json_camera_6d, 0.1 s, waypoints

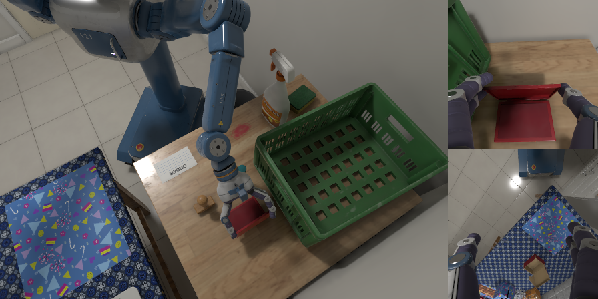R -752 -182 622, 5 43 90, 97 20 -15, 126, tips 0 -75 146, 12 74 147, -12 74 147. L 75 191 727, 44 85 28, -87 48 -10, 101, tips 0 61 145, 12 -53 147, -12 -62 146. Camera 1690, -5 -44 -90
{"right": {"position": [-0.752, -0.182, 0.622], "rotation": [0.243, -0.879, 0.411, 0.969, 0.199, -0.147], "gripper": 0.126, "thumb": [0.000, -0.075, 0.146], "index": [0.012, 0.074, 0.147], "middle": [-0.012, 0.074, 0.147]}, "left": {"position": [0.075, 0.191, 0.727], "rotation": [0.220, 0.200, -0.955, -0.872, 0.479, -0.100], "gripper": 0.101, "thumb": [0.000, 0.061, 0.145], "index": [0.012, -0.053, 0.147], "middle": [-0.012, -0.062, 0.146]}}

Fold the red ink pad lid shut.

{"right": {"position": [-0.752, -0.182, 0.623], "rotation": [0.243, -0.878, 0.413, 0.969, 0.199, -0.147], "gripper": 0.126, "thumb": [0.000, -0.075, 0.146], "index": [0.012, 0.074, 0.147], "middle": [-0.012, 0.074, 0.147]}, "left": {"position": [0.076, 0.192, 0.726], "rotation": [0.218, 0.208, -0.954, -0.871, 0.481, -0.094], "gripper": 0.086, "thumb": [0.000, 0.055, 0.146], "index": [0.012, -0.054, 0.147], "middle": [-0.012, -0.053, 0.147]}}
